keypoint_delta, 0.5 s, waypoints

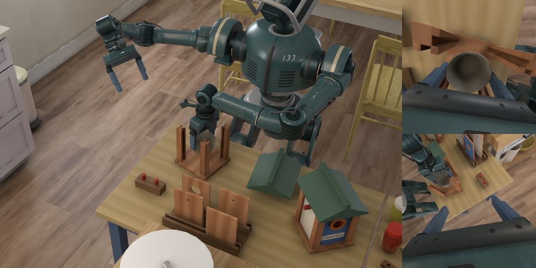R -224 989 1454, 40 81 -43, -74 0 -68, 100. L 23 1194 1394, -5 100 5, 65 -1 76, 93. Base. Camera 1304, 1 64 77, 100 -1 0

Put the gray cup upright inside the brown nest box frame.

R500500500 L502533500495500492506499506 B500500500
